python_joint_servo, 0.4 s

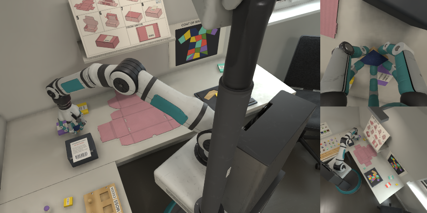R joints -24 56 61 0 63 -15, 697 280 848, 0 0 -100, 78 62 0, 36, tips 0 -29 146, 28 -9 146, 17 23 146, -12 17 147, -29 -9 147. Torso joints 619. Base. Camera -190 463 1688, 56 -48 -68, -69 -72 -6
arm.servo_j([-0.412, 0.978, 1.063, 0.000, 1.097, -0.261])
arm.gripper.move(0.036)
arm.move_thumb(0.000, -0.029, 0.146)
arm.move_index(0.028, -0.009, 0.146)
arm.move_middle(0.017, 0.023, 0.146)
arm.move_ring(-0.012, 0.017, 0.147)
arm.move_little(-0.029, -0.009, 0.147)
torso.move(0.619)
base.move(0.000, 0.000, 0.000)

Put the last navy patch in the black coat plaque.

arm.servo_j([-0.321, 0.804, 1.381, 0.000, 0.954, -0.227])
arm.gripper.move(0.022)
arm.move_thumb(0.000, -0.026, 0.145)
arm.move_index(0.023, -0.008, 0.144)
arm.move_middle(0.014, 0.019, 0.145)
arm.move_ring(-0.010, 0.013, 0.144)
arm.move_little(-0.024, -0.008, 0.145)
